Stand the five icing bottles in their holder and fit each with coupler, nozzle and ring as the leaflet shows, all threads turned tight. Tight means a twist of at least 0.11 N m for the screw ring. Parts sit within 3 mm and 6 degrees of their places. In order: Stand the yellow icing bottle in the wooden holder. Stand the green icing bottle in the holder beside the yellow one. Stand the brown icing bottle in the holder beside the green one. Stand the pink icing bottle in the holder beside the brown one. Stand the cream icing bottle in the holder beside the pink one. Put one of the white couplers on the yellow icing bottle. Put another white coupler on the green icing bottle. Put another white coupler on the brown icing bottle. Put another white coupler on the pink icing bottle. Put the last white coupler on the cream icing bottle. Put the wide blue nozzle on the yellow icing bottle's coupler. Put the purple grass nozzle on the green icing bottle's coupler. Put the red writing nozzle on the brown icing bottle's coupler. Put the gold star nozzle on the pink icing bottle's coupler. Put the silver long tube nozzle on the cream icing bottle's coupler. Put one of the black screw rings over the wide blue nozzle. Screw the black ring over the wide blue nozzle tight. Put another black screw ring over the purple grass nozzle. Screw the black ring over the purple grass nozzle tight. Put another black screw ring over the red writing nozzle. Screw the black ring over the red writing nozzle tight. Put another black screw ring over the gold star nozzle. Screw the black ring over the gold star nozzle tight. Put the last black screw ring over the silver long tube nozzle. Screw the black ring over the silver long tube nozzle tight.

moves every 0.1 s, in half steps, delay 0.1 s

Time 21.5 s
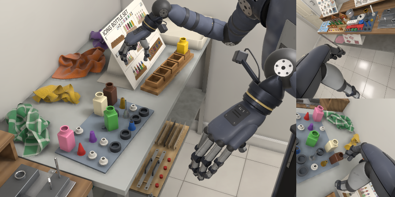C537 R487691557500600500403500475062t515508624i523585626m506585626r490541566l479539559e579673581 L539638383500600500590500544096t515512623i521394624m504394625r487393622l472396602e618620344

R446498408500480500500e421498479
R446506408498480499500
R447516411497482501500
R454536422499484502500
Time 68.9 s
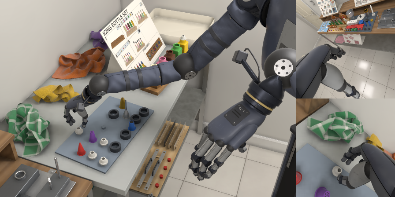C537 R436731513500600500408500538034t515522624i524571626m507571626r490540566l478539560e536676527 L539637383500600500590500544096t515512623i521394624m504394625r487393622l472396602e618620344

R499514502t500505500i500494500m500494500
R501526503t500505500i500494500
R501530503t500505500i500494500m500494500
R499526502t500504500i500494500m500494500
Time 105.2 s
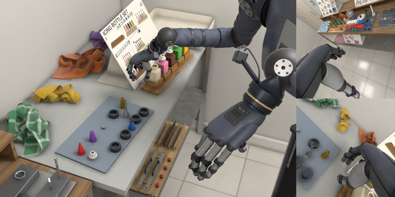C537 R491714556500600500403500523034t515522624i523571625m506571625r490540566l478539559e590676578 L539637383500600500590500544096t515512623i521394624m504394625r487393622l472396602e618620344

R454514408500482500500
R454514408500482500500
R453514409500482500500
R453514409499482502500
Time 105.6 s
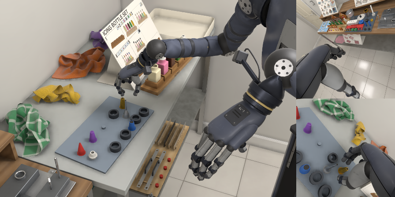C537 R481717536500600501400500510034t515522624i523571625m506571625r490540566l478539559e576681570 L539638383500600500590500544096t515512623i521394624m504394625r487393622l472396602e618620344

R454514408497482501500
R454514408498482499500
R454514408500482500500
R454514408499484502500
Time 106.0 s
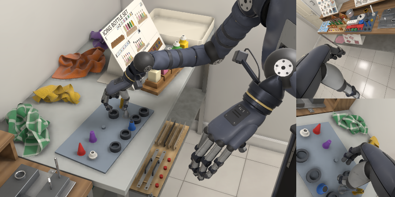C537 R470720516501600501400501496034t515522624i523571625m506571625r490540566l478539559e562683559 L539637383500600500590500544096t515512623i521394624m504394625r487393622l472396602e618620344

R454514408499484502500
R454514408499486502500
R455518409499486502500
R456524412500486500500
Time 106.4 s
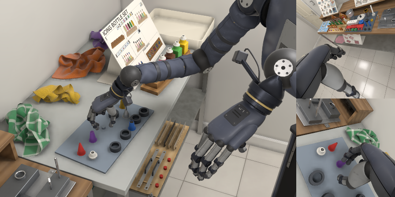C537 R460724495500600500401500485034t515522624i523571625m506571625r490540566l478539559e551683544 L539638383500600500590500544096t515512623i521394624m504394625r487393622l472396602e618620344

R459528418500488500500
R470530439499492502500
R483530463
R492520486
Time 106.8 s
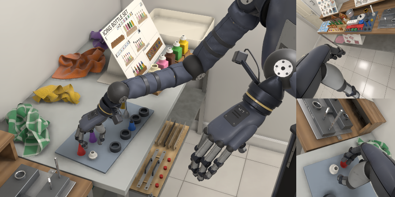C537 R453730482500600500402500479034t515522624i523571625m506571625r490540566l478539559e544681532 L539638382500600500590500544096t515512623i521394624m504394625r487393622l472396602e618620344

hold
hold
R502500501
R500502500t500504500i500496500m500496500
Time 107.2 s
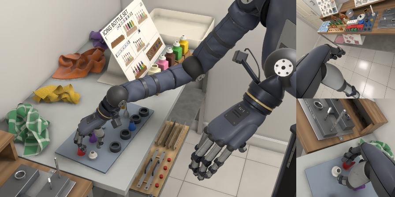C537 R453731481500600500402500479034t515522624i523571625m506571625r490540566l478539559e544681531 L539637383500600500590500544096t515512623i521394624m504394625r487393622l472396602e618620344

R500514500i500495500
R502528501t500504500i500495500m500495500
R503530499t500504500i500495500m500495500
R503526499i500495500m500495500
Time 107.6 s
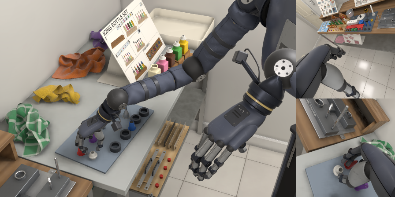C537 R453736481500600500402500479024t515527624i523566625m506566625r490540566l478539559e544682531 L539638383500600500590500544096t515512623i521394624m504394625r487393622l472396602e618620344

R500518500t500503500i500495500m500495500
R500512500t500504500i500495500m500495500
Ri500495500m500495500
Rt500504500i500495500m500495500
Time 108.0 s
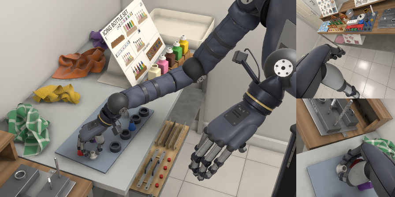C537 R453738481500600500402500479015t515530624i524560626m506560625r490540566l478539559e544682530 L539638383500600500590500544096t515512623i521394624m504394625r487393622l472396602e619620344

Rt500499500i500499500m500498500
Rt500505499i500498499m500499499
R501498503t500509497i499496498m500498498r500500497l501500498
R505482508t501513496i499495498m499496498
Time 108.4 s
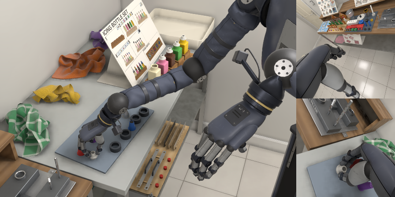C537 R453738481500600500402500479013t515531624i524559625m507559625r490540566l479539559e544682530 L539638383500600500590500544096t515512623i521394624m504394625r487393622l472396602e619620344

R508462517r500500497l501500497
R518450539498504499500i499494498m500494498r500500497
R530448561498510499500m500494498r500500497l501500498
R539452578500514500500r500500497l500500498
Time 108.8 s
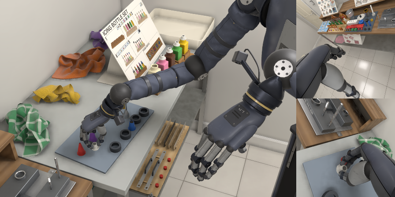C537 R457729489500600499402500482011t516533624i524559625m506559625r490540562l479539556e548683539 L539638382500600500590500544096t515512623i521394624m504394625r487393622l472396602e618620344

R543460586501516498500r500500497l500500498
R544468588501516498500
R544472588500518500500r500501497l500501498e546498571
R545474591500518500500
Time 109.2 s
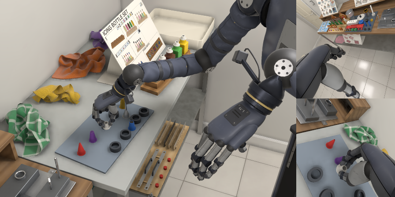C537 R466721508500600499400500495011t516533624i524558625m506558625r490540559l479540553e558684553 L539638383500600500590500544096t515512623i521394624m504394625r487393622l472396602e618620344

R545476591501518498500
R545476591501520498500r500501499l500501498
R546476589501520498500
R546474589501520498500
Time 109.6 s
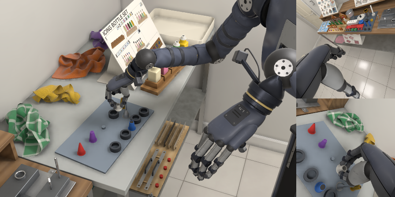C537 R476715528500600500400500509011t516533624i524558625m506558625r490541557l478541551e570682566 L539637383500600500590500544096t515512623i521394624m504394625r487393622l472396602e618620344

R544474588500520500500r499501499
R544476588500520500500
R545476591501520498500
R545476591501520498500
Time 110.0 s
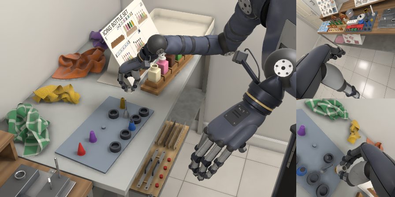C537 R486710548500600499403500524011t516533624i524558625m506558625r490542556l478541551e582679575 L539638383500600500590500544096t515512623i521394624m504394625r487393622l472396602e618620344

R546476589501520498500
R546476589500518500500
R544476588502518501500
R546478589503518499500
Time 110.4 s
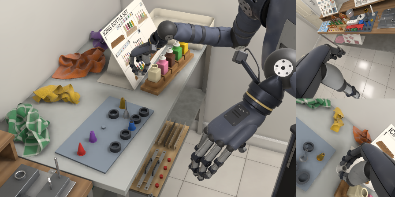C537 R496705567500600499407500538011t516533624i524558625m506558625r490542556l478541551e595675579 L539638383500600500590500544096t515512623i521394624m504394625r487393622l472396602e618620344

R546480589501516498500
R545488591500514500500e551478513
R542500585500514500500e549480509
R532516562t500509498r500501500e536488499
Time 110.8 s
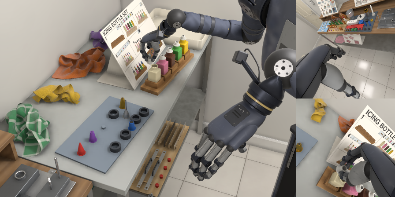C537 R506702587500600499412500548011t516533624i524558625m506558625r490542556l478541551e606670582 L539638383500600500590500544096t515512623i521394624m504394625r487393622l472396602e618620344

R519526538
R507518516
hold
hold
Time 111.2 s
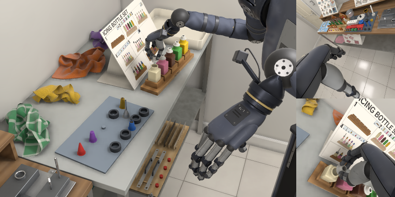C537 R508706592500600500413500549011t515532624i524558625m506558625r490543556l478541551e610670581 L539638383500600500590500544096t515512623i521394624m504394625r487393622l472396602e618620344

R500500500
R502502501
R502516501
R501530498
R501532498500502500500
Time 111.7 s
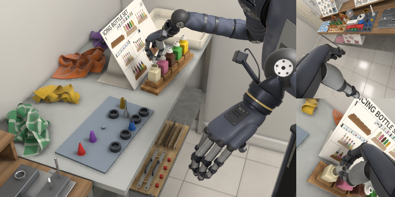C537 R509708592500600500413500549011t515532624i524558625m506558625r490543556l478541551e610671580 L539637383500600500590500544096t515512623i521394624m504394625r487393622l472396602e618620344

R501528498
R500520500
R500512500
hold
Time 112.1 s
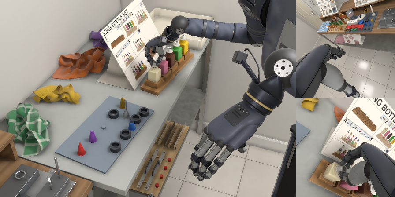C537 R509713591500600500413500550011t515532624i524558625m506558625r490543556l478541551e610672578 L539638383500600500590500544096t515512623i521394624m504394625r487393622l472396602e618620344

hold
Rt500511497
hold
Rt500508498i499496499m500496498
R500500500t500503499i500499499m500499499
R500498500t500499500i500501500m500501500
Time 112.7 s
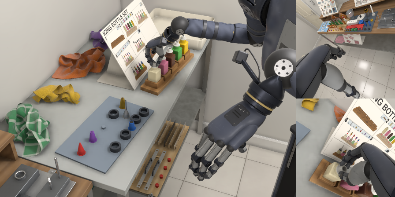C537 R509713591500600500413500550011t515532624i523558625m506558625r490543556l478541551e610672578 L539638383500600500590500544096t515512623i521394624m504394625r487393622l472396602e618620344

Rt500498500i500502500m500502500
Rt500497500i500503500m500503500
Rt500496500i500504500m500504500
Rt500489500i500513500m500513500r500499502l500500503
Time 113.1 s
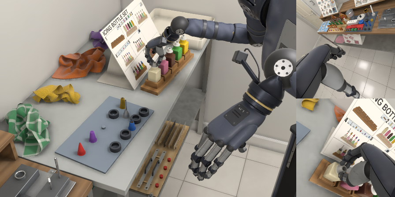C537 R509713591500600500413500550017t515529624i524560625m506561625r490543556l478541551e610672578 L539638383500600500590500544096t515512623i521394624m504394625r487393622l472396602e618620344

Rt500492500r500498506l500499503
R498496499m500509500r500499504l501498506
R498482492l500499504
R494472480i500501500r500498503l500500503
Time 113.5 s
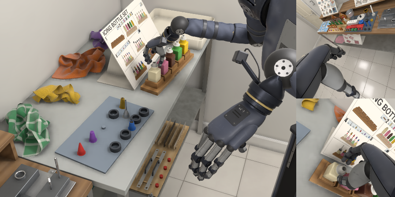C537 R509712591500600500413500550037t515521624i524572625m506573625r490541561l478540555e610672578 L539637383500600500590500544096t515512623i521394624m504394625r487393622l472396602e618620344

R485478453500502500500r500498504l500500502
R477490427500506500500
R472502412500508500500
R471510407501510498500r500501501l501500501
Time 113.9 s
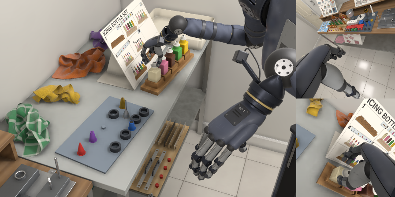C537 R505709579500600500415500552038t515520624i524573625m506573625r490539565l478540558e604677575 L539637383500600500590500544096t515512623i521394624m504394625r487393622l472396602e618620344

R470514404500510500500r500501501e449534464
R469518406500510500500r500501501l501500501
R471520407500510500500
R471520407500510500500
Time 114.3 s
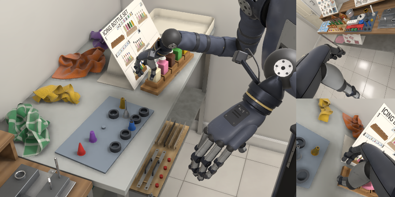C537 R498712559500600500419500559038t515520624i524573625m506573625r490540566l479540559e592685565 L539637383500600500590500544096t515512623i521394624m504394625r487393622l472396602e618620344

R471520407500510500500
R471520407500510500500
R472526408498510499500
R473532410498510499500
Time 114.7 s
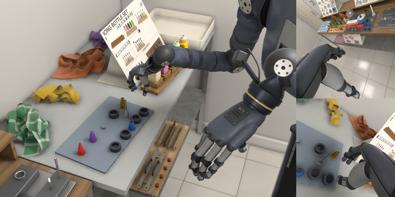C537 R492717538500600501424500565038t515520624i524573625m506573625r490540566l479540559e582691550 L539638383500600500590500544096t515512623i521394624m504394625r487393622l472396602e618620344

R474540416500508500500
R479548428500506500500e475508449
R486548454
R492540479
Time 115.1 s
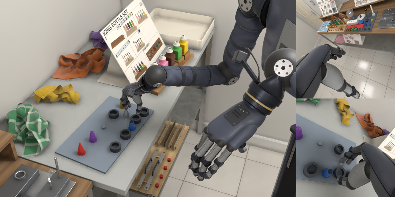C537 R486726521501600500428500569038t515520624i524573625m506573625r490540566l479540559e576693539 L539638382500600500590500544096t515512623i521394624m504394625r487393622l472396602e618620344

R500522493
R500506500
hold
hold
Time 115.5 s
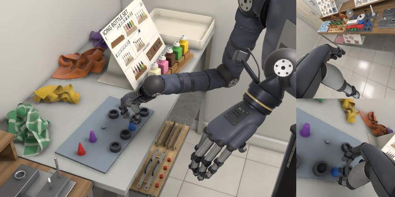C537 R486730520500600500428500569038t515520624i524573625m506573625r490540566l479540559e576693538 L539637383500600500590500544096t515512623i521394624m504394625r487393622l472396602e618620344

R501518503t500505500i500496500m500495500
R502536504
R502540504t500505500i500496500m500495500e503498514
R502532501t500504500i500496500m500495500e499498516
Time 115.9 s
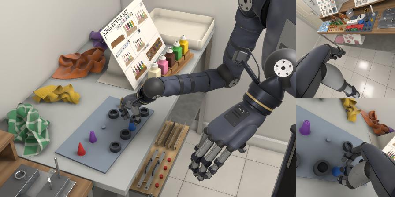C537 R486735520501600500428500569030t515524624i524570625m506569625r490540566l479540559e577693539 L539638383500600500590500544096t515512623i521394624m504394625r487393622l472396602e618620344

R500522500t500504500i500496500m500495500e499500509
R500514500t500504500i500496500m500495500
R500506500t500504500i500496500m500495500
Rt500504500i500496500m500495500
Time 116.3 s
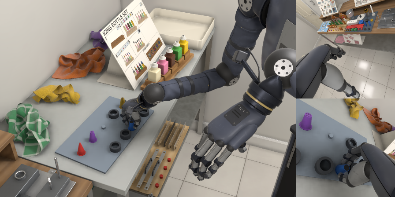C537 R486739520501600500428500569021t515529624i524565625m506563625r490540566l479540559e577693540 L539638383500600500590500544096t515512623i521394624m504394625r487393622l472396602e618620344

Rt500504500i500496500m500495500
Rt500499500i500495500m500501500
R500496500t500504499i500499500m500498499
R501478503t501509497i499498499m500496498r500500498l500500499
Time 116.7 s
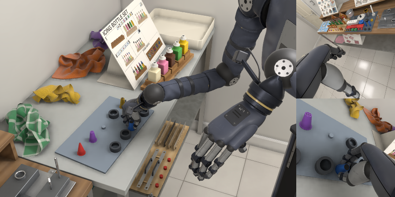C537 R486739520500600500428500569019t515528625i524562626m506561626r490540566l479540559e577693540 L539637383500600500590500544096t515512623i521394624m504394625r487393622l472396602e618620344

R504456509t501511497r500500497l500500497
R513436529t501508498m500497499
R522426551500498500500t500508498i499496499m500496498r500500497
R531432571500496500500r500500497l501501498
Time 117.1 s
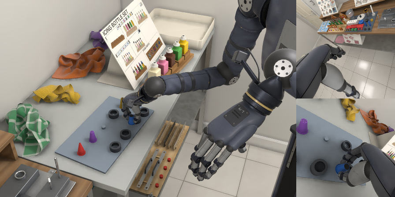C537 R488729525500600500428500569017t515531624i523563625m506561626r490540563l479540557e579692545 L539638382500600500590500544096t515512623i521394624m504394625r487393622l472396602e618620344

R536446583500496500500t500509498i500495499m500495498l501501498
R540460591500496500500t501511497i500495498m500494498r500500497l501501498e546476573
R541468594500494500500l500500498
R542472596500494500500i499495498r500501497l500500498
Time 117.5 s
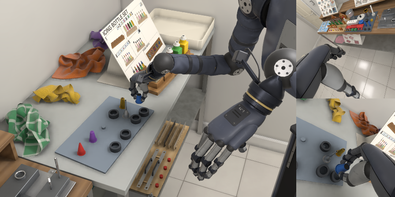C537 R496718543500600500425500566016t515531624i524562625m507561625r490540560l479541554e589687560 L539637383500600500590500544096t515512623i521394624m504394625r487393622l472396602e618620344

R542474596500494500500l500500498
R544476596
R543476597502496501500
R542476596503494499500r500501499l500501499
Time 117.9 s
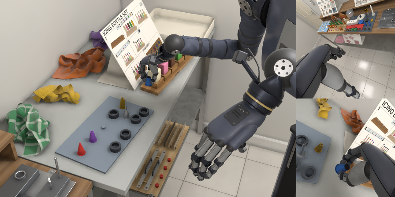C537 R505712564500600500423500564016t515531624i524563625m507561626r490541557l479541552e603679572 L539638383500600500590500544096t515512623i521394624m504394625r487393622l472396602e618620344

R542476596501494498500e560448544
R542476596500494500500e560446540
R543476597500494500500r499501499
R543476597500494500500
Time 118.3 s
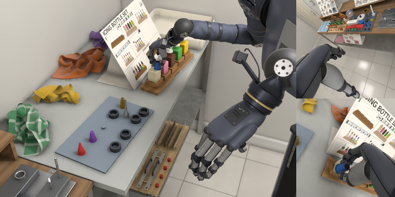C537 R515707585500600500420500559016t515531624i524563625m507561626r490542557l478542551e616668580 L539638383500600500590500544096t515512623i521394624m504394625r487393622l472396602e619620344

R542474596500494500500
R542476596500496500500e535482496
R544476596502496501500e523508479
R544478596502494501500e517502487
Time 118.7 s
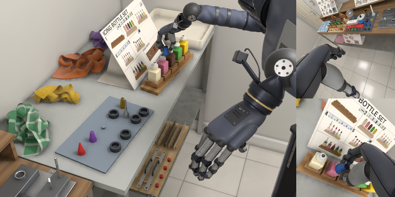C537 R524701606500600500417500556016t515531624i524563625m507561626r490542556l478542551e624663580 L539637383500600500590500544096t515512623i521394624m504394625r487393622l472396602e618620344

R542476596500494500500e507498497
R543476597501494498500e500494504
R543480597e491500506
R543486597500496500500e490494513
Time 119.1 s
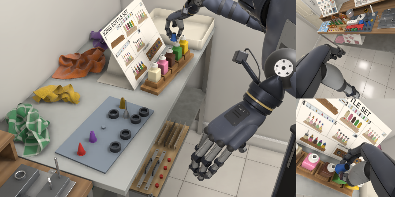C537 R534696627500600500415500553016t515531624i524563625m507561626r490542556l478542551e624663581 L539637383500600500590500544096t515512623i521394624m504394625r487393622l472396602e618620344

R541494594500494500500e490484520
R538512587
R532530574
R522542549
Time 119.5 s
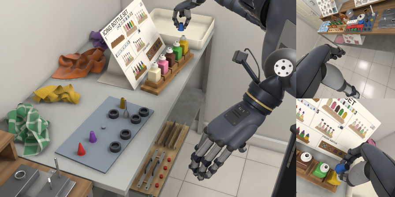C537 R542697647500600500413500550016t515531624i524563625m507561626r490542556l478542551e622660584 L539637383500600500590500544096t515512623i521394624m504394625r487393622l472396602e618620344

R510544522500498500500
R503528507
hold
R501500498
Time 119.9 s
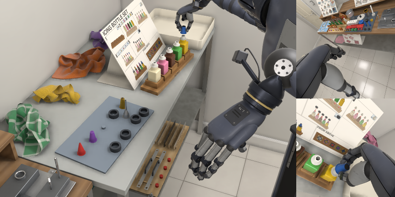C537 R544704652500600499413500549016t515531624i524563625m507561626r490542556l478542551e620661584 L539638383500600500590500544096t515512623i521394624m504394625r487393622l472396602e618620344

hold
R500502500
R502514501
R503528502
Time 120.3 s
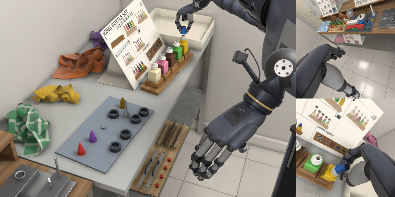C537 R544705652500600500413500549016t515531624i524563625m507561626r490542556l478542551e620661584 L539637383500600500590500544096t515512623i521394624m504394625r487393622l472396602e618620344

R503532502
R500528500502500501500
R500518500
R502510501
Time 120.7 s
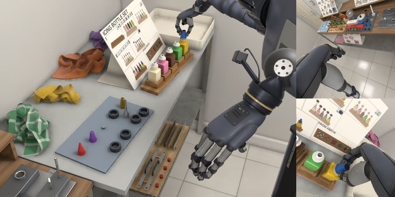C537 R545711652500600500413500549016t515531624i524563625m507561626r490542556l478542551e619664583 L539637383500600500590500544096t515512623i521394624m504394625r487393622l472396602e618620344

R500504500
R500502500
Rt502511497m499494497
hold
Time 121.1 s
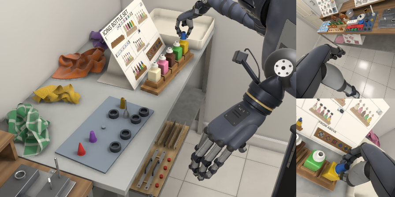C537 R545712652500600500413499549016t515531624i524563625m507561625r490542556l478542551e619664583 L539638383500600500590500544096t515512623i521394624m504394625r487393622l472396602e618620344

hold
hold
R500498500t501508498i499496499m500496498
R500496500t500503500i500499500m500499500
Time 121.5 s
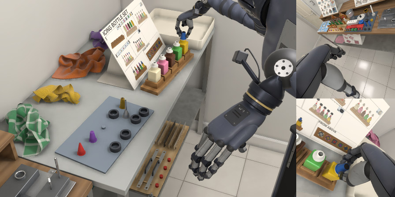C537 R545712652500600500413499549016t516531624i524563625m506560625r490542556l478542551e619664583 L539638383500600500590500544096t515512623i521394624m504394625r487393622l472396602e618620344

Rt500499500i500501500m500501500
Rt500498500i500502500m500502500
Rt500497500i500503500m500504500
Rt500496500i500504500m500505500
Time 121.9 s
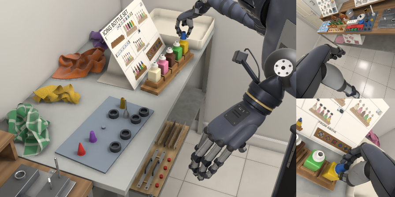C537 R545711652500600500413499549019t516529624i524565625m506562625r490542556l478542551e619664583 L539638383500600500590500544096t515512623i521394624m504394625r487393622l472396602e618620344

Rt500496500i500505500m500507500r500500503l501498502
R500496500i500503500r500499504l501498503
R498478496t499498500r500498507l501498506
R493456489r500500504l500499505
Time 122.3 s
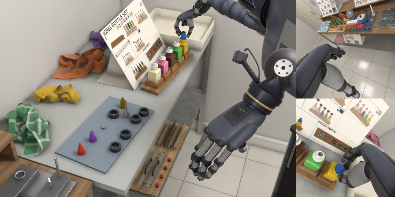C537 R545710652500600500413500549029t516525624i524569625m506569625r490542559l479540554e619663583 L539638383500600500590500544096t515512623i521394624m504394625r487393622l472396602e618620344

R481444467r500500504
R466444444r500500502l500500502
R453460424500498500500r500500502
R444480411498496499500r500500502l501500502
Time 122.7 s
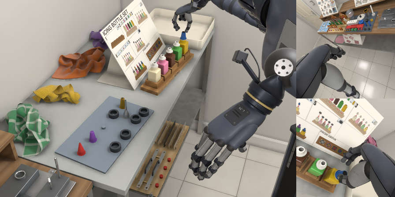C537 R539699644500600501413499549030t515524625i524569625m506569625r490541564l478539558e622662582 L539637383500600500590500544096t515512623i521394624m504394625r487393622l472396602e618620344

R440496407498496499500
R439506408500496500500r500499501
R440512407500494500500
R440512407
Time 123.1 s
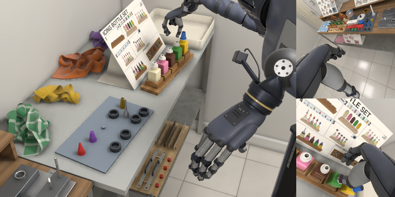C537 R526699623500600501412500547030t515524625i524569625m506569625r490541566l479539560e619667580 L539638383500600500590500544096t515512623i521394624m504394625r487393622l472396602e618620344

R440512407500496500500
R440510407500494500500
R440512407497494501500
R440512407497494501500
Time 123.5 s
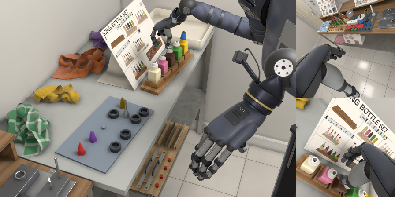C537 R513701603500600501410500543030t515524625i524569625m506569625r490540566l479539560e610673577 L539637383500600500590500544096t515512623i521394624m504394625r487393622l472396602e618620344

R440512407500494500500
R442512408
R440510407500496500500
R440512407500494500500
